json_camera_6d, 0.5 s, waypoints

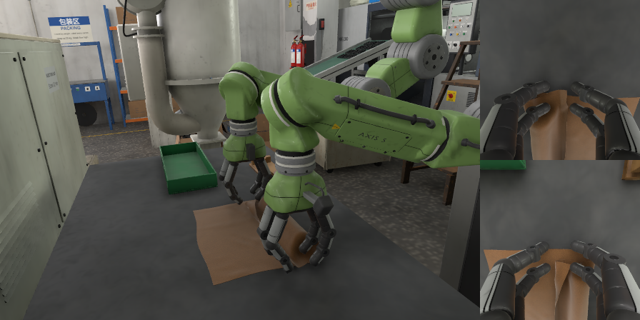R 15 79 782, 5 93 37, 95 -15 27, 30, tips 18 -23 147, 18 23 147, -18 23 147, -18 -23 146. L 93 156 547, 6 95 30, -95 15 -27, 30, tips 18 23 147, 18 -23 147, -18 -23 146, -18 23 146. Base. Camera 358, -5 -94 -33
{"right": {"position": [0.015, 0.079, 0.782], "rotation": [-0.306, -0.336, 0.891, 0.951, -0.153, 0.269], "gripper": 0.030, "thumb": [0.018, -0.023, 0.147], "index": [0.018, 0.023, 0.147], "middle": [-0.018, 0.023, 0.147], "ring": [-0.018, -0.023, 0.146]}, "left": {"position": [0.093, 0.156, 0.547], "rotation": [0.299, 0.269, -0.916, -0.952, 0.147, -0.267], "gripper": 0.030, "thumb": [0.018, 0.023, 0.147], "index": [0.018, -0.023, 0.147], "middle": [-0.018, -0.023, 0.146], "ring": [-0.018, 0.023, 0.146]}, "base": [0.000, 0.000, 0.000]}

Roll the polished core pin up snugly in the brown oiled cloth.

{"right": {"position": [-0.020, 0.034, 0.776], "rotation": [-0.293, -0.329, 0.897, 0.955, -0.151, 0.257], "gripper": 0.048, "thumb": [0.018, -0.034, 0.147], "index": [0.018, 0.034, 0.147], "middle": [-0.018, 0.034, 0.147], "ring": [-0.018, -0.034, 0.146]}, "left": {"position": [0.086, 0.117, 0.530], "rotation": [0.225, 0.218, -0.950, -0.974, 0.069, -0.215], "gripper": 0.049, "thumb": [0.018, 0.035, 0.147], "index": [0.018, -0.034, 0.147], "middle": [-0.018, -0.034, 0.146], "ring": [-0.018, 0.034, 0.146]}, "base": [0.000, 0.000, 0.000]}
